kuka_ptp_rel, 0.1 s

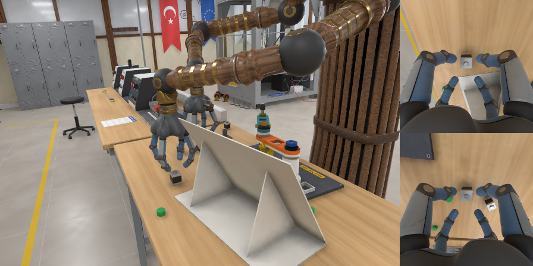R joints 37 84 -114 109 77 -70 107, 598 -120 87, -1 0 -100, 85 -53 -1, 70, tips 0 -45 179, 45 0 179, 0 45 179, -44 0 179. L joints 29 73 -96 78 74 -81 104, 762 120 85, 0 0 -100, -61 -79 0, 70, tips 0 45 179, 45 0 179, 0 -45 178, -45 0 179. Torso joints 407. Base. Camera 890 993 491, -24 -91 -33, -96 27 -6

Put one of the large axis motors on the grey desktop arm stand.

R: PTP_REL {A1 0.07, A2 -0.06, A3 -0.05, A4 -0.06, A5 -0.05, A6 0.04, A7 -0.10}
R: GRIP(69.8)
L: PTP_REL {A1 -0.06, A2 -0.03, A3 0.00, A4 -0.14, A5 -0.01, A6 0.04, A7 -0.06}
L: GRIP(70.0)
